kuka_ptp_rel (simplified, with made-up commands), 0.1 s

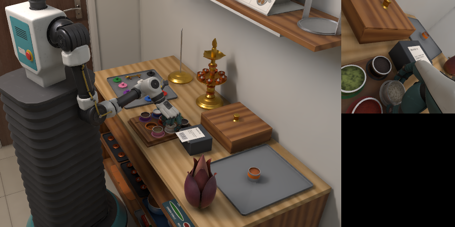R joints -2 7 96 -29 -87 80, 365 -373 840, 0 0 -100, 19 -98 0, 52, tips 14 10 124, 24 77 125, 7 77 126, -10 43 56, -22 41 51. Torso joints 447. Base. Camera -770 -1374 1924, 62 55 -56, 67 -74 2

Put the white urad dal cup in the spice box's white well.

PTP_REL {A1 0.34, A2 0.52, A3 2.06, A4 0.52, A5 -2.12, A6 -1.12}
GRIP(66.6)
SET_thumb({thumb_x 0.0, thumb_y 1.7, thumb_z 0.0})
SET_middle({middle_x -0.5, middle_y -1.1, middle_z 0.0})
SET_ring({ring_x 0.0, ring_y -0.2, ring_z 2.3})
SET_little({little_x 0.5, little_y -1.0, little_z 1.7})
